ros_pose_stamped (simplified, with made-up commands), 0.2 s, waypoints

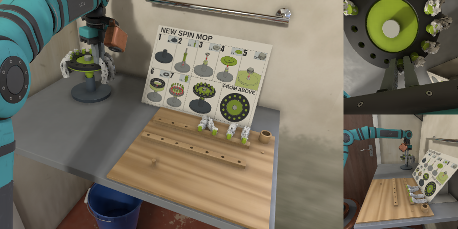R 842 178 162, 1 2 -100, 95 -32 0, 13. Camera 53 -305 545, 80 20 -56, 28 -96 7
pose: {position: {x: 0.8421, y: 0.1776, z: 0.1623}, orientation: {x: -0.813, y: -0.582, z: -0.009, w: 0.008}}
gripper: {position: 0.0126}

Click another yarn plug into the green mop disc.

pose: {position: {x: 0.8399, y: 0.1734, z: 0.1450}, orientation: {x: -0.813, y: -0.581, z: -0.032, w: 0.023}}
gripper: {position: 0.0000}
